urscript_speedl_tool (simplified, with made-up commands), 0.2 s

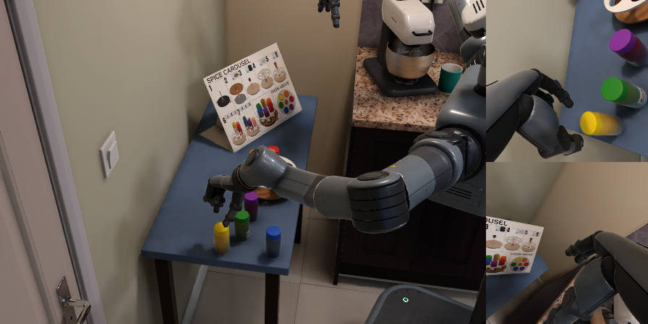R 239 637 1575, 0 100 0, -16 0 99, 96, tips 17 -13 122, 29 106 123, 6 107 125, -18 107 121. L -66 942 1082, -31 93 -21, 54 -1 -84, 26, tips 17 -17 123, 26 -76 125, 6 -44 74, -13 -40 67. Camera 1059, -1 59 81, 100 1 0

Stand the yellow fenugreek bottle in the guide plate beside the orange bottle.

right: speedl(in_tool([0.000, 0.000, 0.000, 0.00, 0.00, 0.00]), a=5)
right: rq_move(0)
right: set_thumb([0.000, 0.000, 0.000])
right: set_index([0.000, 0.000, 0.000])
right: set_middle([0.000, 0.000, 0.000])
right: set_ring([0.000, 0.000, 0.000])
left: speedl(in_tool([0.026, 0.000, 0.067, 0.00, 0.00, 0.00]), a=5)
left: rq_move(176)
left: set_thumb([0.000, 0.005, 0.000])
left: set_index([-0.002, -0.012, 0.000])
left: set_middle([0.000, 0.000, 0.000])
left: set_ring([0.000, 0.000, 0.000])
